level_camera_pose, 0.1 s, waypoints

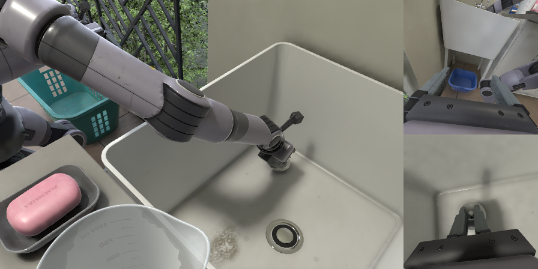R 223 703 602, 39 84 38, 70 0 -71, 19. L -314 561 910, 67 29 -68, -70 -6 -71, 94. Camera 739, 0 72 70, 100 0 0
R556676400539584538570500429019 L422640477567529432430494429094

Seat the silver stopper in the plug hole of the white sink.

R555673397541584535565501424000 L421640477
